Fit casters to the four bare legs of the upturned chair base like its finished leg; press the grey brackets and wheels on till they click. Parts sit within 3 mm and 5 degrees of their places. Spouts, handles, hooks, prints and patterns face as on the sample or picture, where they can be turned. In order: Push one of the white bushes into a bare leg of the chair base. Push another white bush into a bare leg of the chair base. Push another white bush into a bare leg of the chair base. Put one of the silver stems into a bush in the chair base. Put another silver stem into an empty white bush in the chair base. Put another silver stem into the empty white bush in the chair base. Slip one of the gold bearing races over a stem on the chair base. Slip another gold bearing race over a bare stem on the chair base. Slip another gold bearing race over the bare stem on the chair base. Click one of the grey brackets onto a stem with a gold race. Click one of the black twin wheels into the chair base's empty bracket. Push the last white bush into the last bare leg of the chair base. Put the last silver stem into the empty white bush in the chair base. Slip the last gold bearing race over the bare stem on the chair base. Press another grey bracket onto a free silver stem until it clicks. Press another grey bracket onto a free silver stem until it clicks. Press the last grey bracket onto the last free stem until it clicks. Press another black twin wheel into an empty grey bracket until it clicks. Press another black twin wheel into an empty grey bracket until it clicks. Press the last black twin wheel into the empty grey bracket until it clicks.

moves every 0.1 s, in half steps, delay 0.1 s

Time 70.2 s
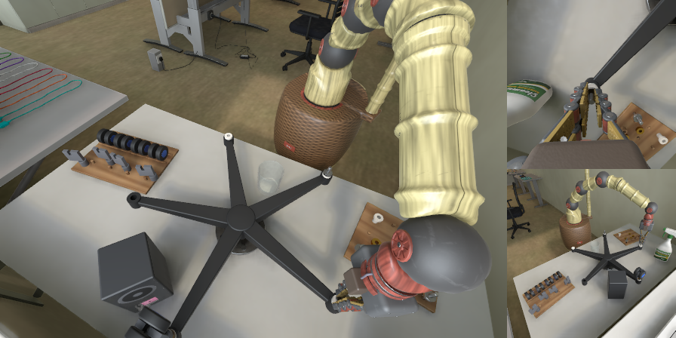C551 R553630270500600499495501600010e566526369

R500528506
R501534508
R501538508
R501540508
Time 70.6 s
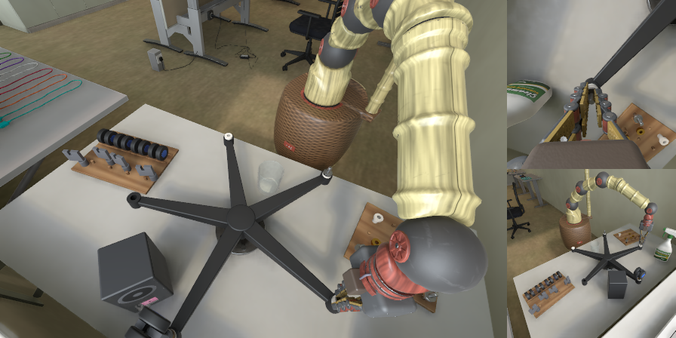C551 R553632270500600499495501600010e566527368

R501540510
R501538510
R502536512
R502534512
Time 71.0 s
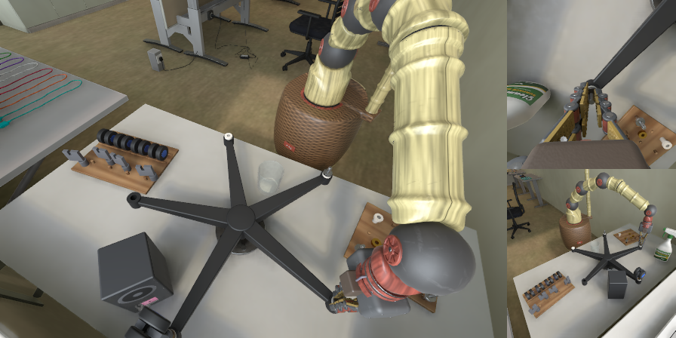C551 R553635270500600499495501600010e566528368

R502534512
hold
hold
R501516508502500499510
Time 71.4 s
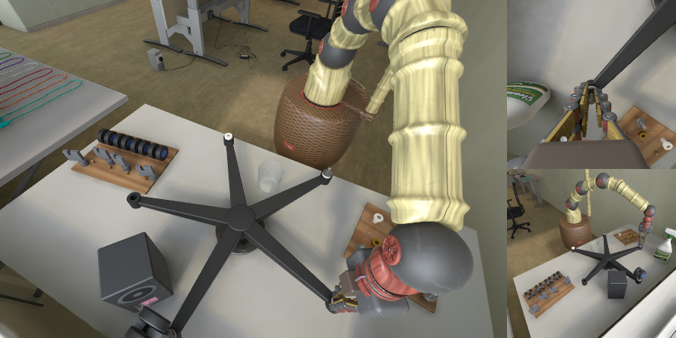C551 R553635270500600499495501600010e566528368

R501500504502500499508
R501498504
R501496504
hold
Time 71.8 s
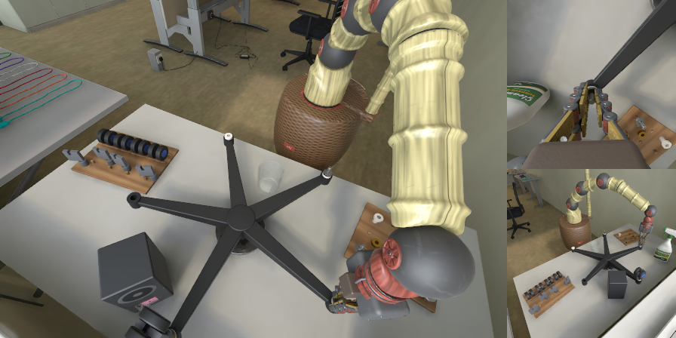C551 R553635269500600500495500600016e566528368

hold
hold
hold
hold
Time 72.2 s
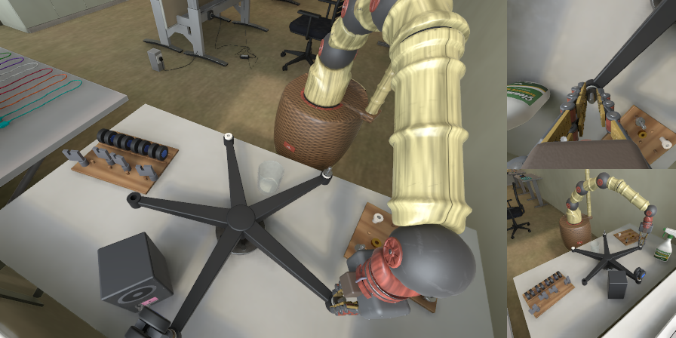C551 R554635270500600500495500600018e566527368

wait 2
R499484504500500500503
R499468504
R501448502
R501444502
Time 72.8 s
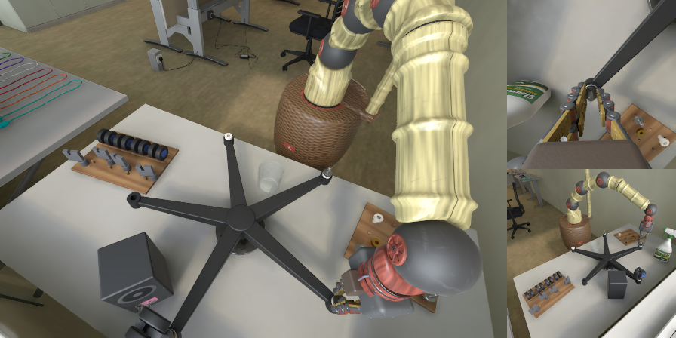C551 R554630270500600500495500600018e567525369

R505454503
R512474504
R532484506
R553488507
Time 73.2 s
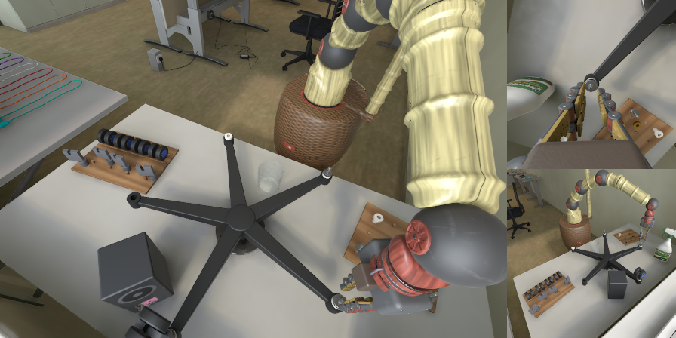C551 R556624270500600500495500600021e568523371

R582494510
R600504515
R613516515
R615526514
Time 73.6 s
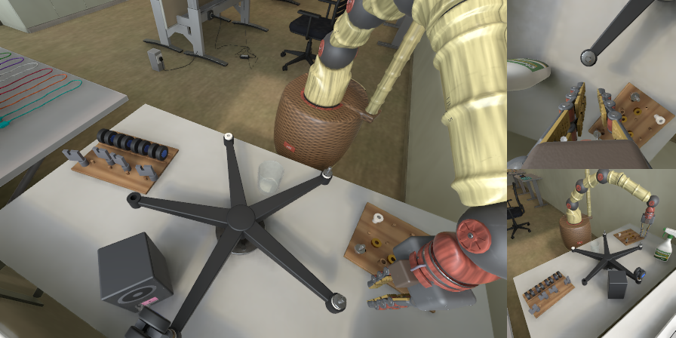C551 R575625272500600500495500600021e577521372

R616532514
R615534514
R615538516
R613540515
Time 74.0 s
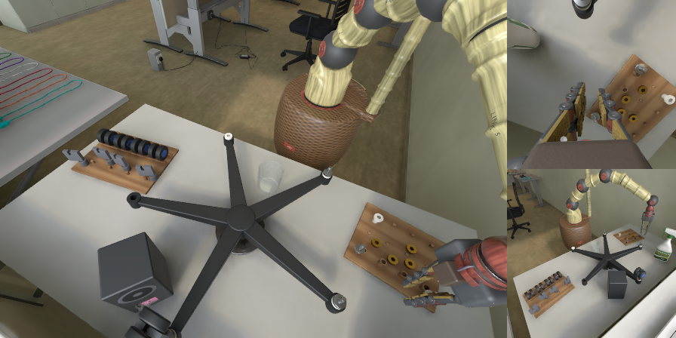C551 R602634275500600500495500600021e588523372

R606542515
R595544512
R573542509
R551534508
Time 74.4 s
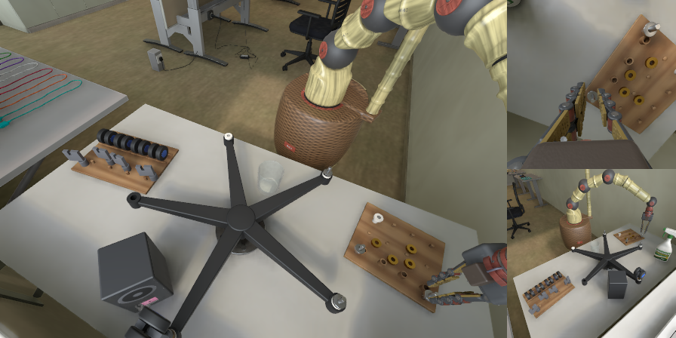C551 R619642276500600500495500600021e598528370

R525524506
R512514504
R501506504
hold
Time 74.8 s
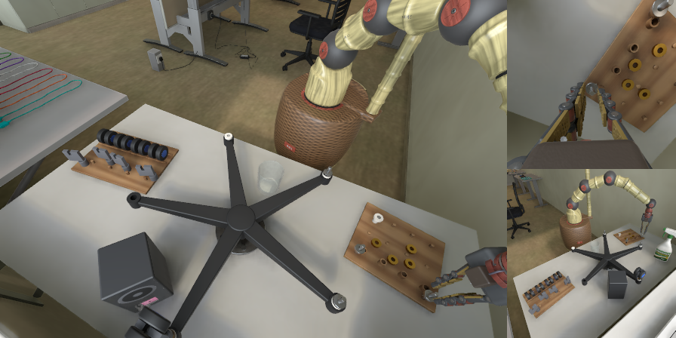C551 R622647276500600500495500600021e600530369

hold
hold
R501504504
R499512504
R499526504
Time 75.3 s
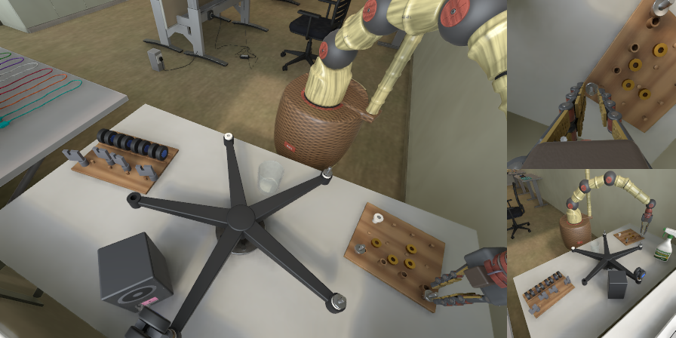C551 R622648277500600500495500600021e600531369

R499532503
R501528502
R501514502
hold
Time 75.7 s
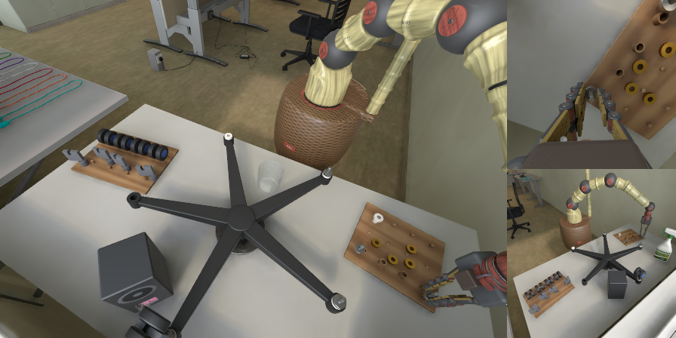C551 R622654276500600500495500600021e600534367

R499498504
hold
R499498503500500500479
hold
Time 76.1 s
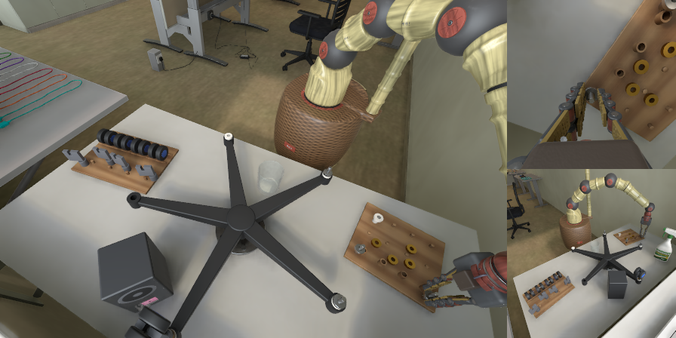C551 R622655277500600500495500600021e600534367

hold
hold
hold
hold
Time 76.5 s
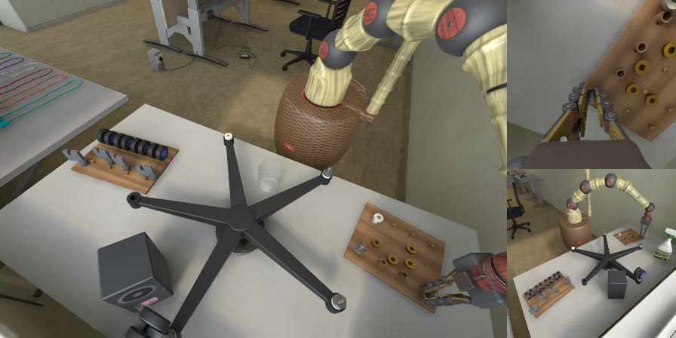C551 R622655277500600500495500600011e600534367

hold
hold
hold
hold
R501468504
